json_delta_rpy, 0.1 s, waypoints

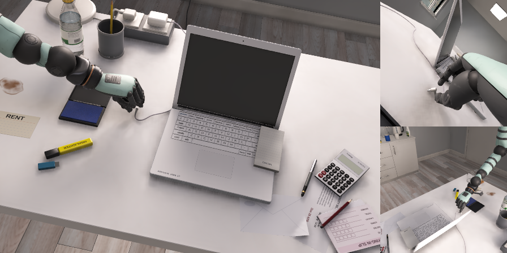R 403 -109 763, 36 -16 -92, 91 -13 38, 7, tips 15 31 125, 22 62 126, 5 44 74, -11 40 66, -27 38 60. Base. Camera 274 -936 1628, 23 63 -74, 97 -22 11

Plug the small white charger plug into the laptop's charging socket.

{"arm": {"position": {"x": 6.1, "y": 3.6, "z": -13.5}, "rotation": {"roll": -0.2, "pitch": 0.4, "yaw": 0.5}, "grip": 0.08, "thumb": {"thumb_x": -0.4, "thumb_y": -0.7, "thumb_z": -0.5}, "index": {"index_x": -0.1, "index_y": 0.2, "index_z": 0.0}, "middle": {"middle_x": 0.0, "middle_y": 0.0, "middle_z": -0.3}, "ring": {"ring_x": 0.0, "ring_y": -0.3, "ring_z": 0.2}, "little": {"little_x": 0.3, "little_y": 0.1, "little_z": 0.1}}, "base": {"forward": -0.3, "left": 0.1, "turn_left": 0.0}}
